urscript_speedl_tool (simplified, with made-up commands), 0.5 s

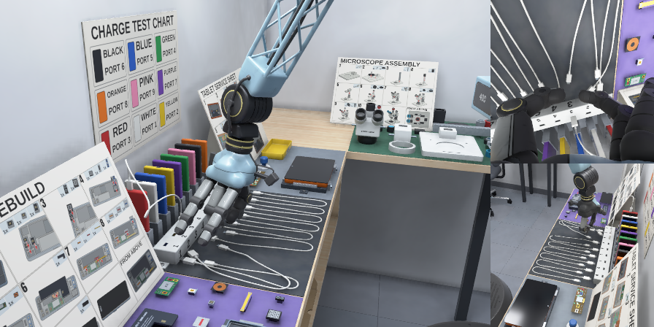R -42 509 943, -17 98 -8, -51 -15 -85, 21, tips 0 -24 158, 30 125 157, 0 21 160, -30 125 157. Base. Camera 574, 0 36 93, 100 -1 0

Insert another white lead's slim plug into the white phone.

speedl(in_tool([0.007, -0.004, 0.044, 0.17, 0.08, 0.11]), a=5)
rq_move(220)
set_thumb([0.000, 0.000, 0.000])
set_index([0.000, 0.000, 0.000])
set_middle([0.000, 0.000, 0.000])
set_ring([0.000, 0.000, 0.000])
set_base([0.000, 0.000, 0.000])
